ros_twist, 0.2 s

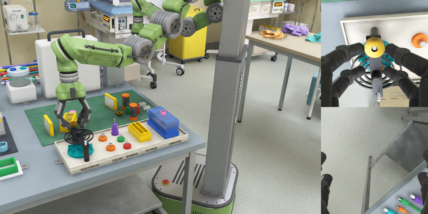R 443 -193 117, 0 0 -100, 1 100 0, 126, tips 18 -74 147, 18 74 147, -18 74 147, -18 -74 147. L 304 720 104, -6 6 -100, -72 -70 0, 28, tips 18 22 146, 18 -22 146, -18 -21 146, -18 22 146. Base. Camera -283 1585 650, 28 -86 -43, -95 -32 3

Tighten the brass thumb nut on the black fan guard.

right_twist: {linear: {x: 0.000, y: 0.000, z: 0.000}, angular: {x: 0.00, y: 0.00, z: 0.00}}
right_gripper: {position: 0.126}
right_thumb: {thumb_x: 0.000, thumb_y: 0.000, thumb_z: 0.000}
right_index: {index_x: 0.000, index_y: 0.000, index_z: 0.000}
right_middle: {middle_x: 0.000, middle_y: 0.000, middle_z: 0.000}
right_ring: {ring_x: 0.000, ring_y: 0.000, ring_z: 0.000}
left_twist: {linear: {x: -0.021, y: -0.029, z: -0.018}, angular: {x: 0.00, y: 0.01, z: 2.06}}
left_gripper: {position: 0.027}
left_thumb: {thumb_x: 0.000, thumb_y: 0.000, thumb_z: 0.000}
left_index: {index_x: 0.000, index_y: 0.000, index_z: 0.000}
left_middle: {middle_x: 0.000, middle_y: 0.000, middle_z: 0.000}
left_ring: {ring_x: 0.000, ring_y: 0.000, ring_z: 0.000}
cmd_vel: {linear: {x: 0.000, y: 0.000}, angular: {z: 0.00}}
